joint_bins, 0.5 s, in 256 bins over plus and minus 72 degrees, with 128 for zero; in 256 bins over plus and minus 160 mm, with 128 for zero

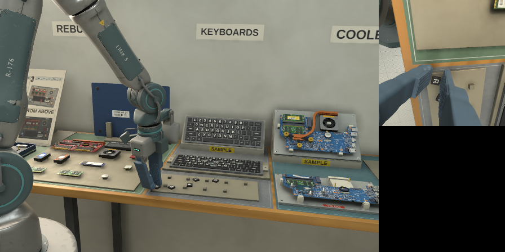R joints 11 10 134 4 29 68, 417 -66 19, 12 1 -99, 98 13 12, 18. Torso joints 27. Base. Camera -217 -658 427, 77 58 -27, 60 -80 2

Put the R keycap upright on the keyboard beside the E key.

126 126 131 119 127 166 51 128 128 128 128
